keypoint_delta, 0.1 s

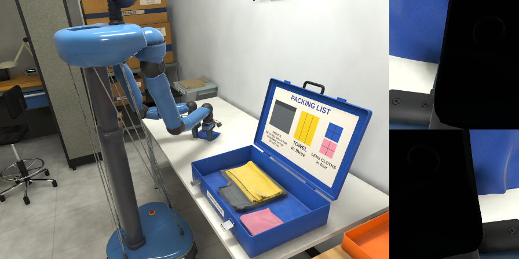R 45 835 1588, 6 99 9, 50 -11 86, 11. L -52 836 1645, 6 99 10, -49 11 -86, 11. Base. Camera 850, -3 43 90, 100 7 0

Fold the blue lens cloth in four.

R500493499503498506498499497 L500492500503500504498501496 B500500500
